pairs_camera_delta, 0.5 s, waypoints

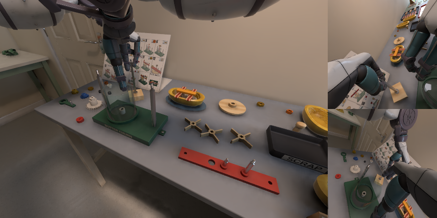R -131 -112 426, 2 78 63, -22 -61 76, 119, tips 22 -14 152, 34 129 154, 9 130 155. L -143 -206 586, 0 79 61, -94 20 -26, 0, tips 21 -44 152, 25 -67 155, 9 -56 78. Base. Camera 373, 0 -79 -61

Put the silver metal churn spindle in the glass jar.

R: position x=+94 y=+43 z=-15 rotation rx=-0.3 ry=+6.5 rz=+5.6 grip=-36 thumb thumb_x=+0 thumb_y=+23 thumb_z=+2 index index_x=+0 index_y=-21 index_z=+1 middle middle_x=+0 middle_y=-18 middle_z=+0 | L: position x=-8 y=-33 z=-95 rotation rx=+0.2 ry=+9.1 rz=+7.2 thumb thumb_x=+3 thumb_y=-17 thumb_z=-6 index index_x=+3 index_y=+16 index_z=-6 middle middle_x=+0 middle_y=+0 middle_z=+0 | base forward=+0 left=+0 turn_left=+0.0
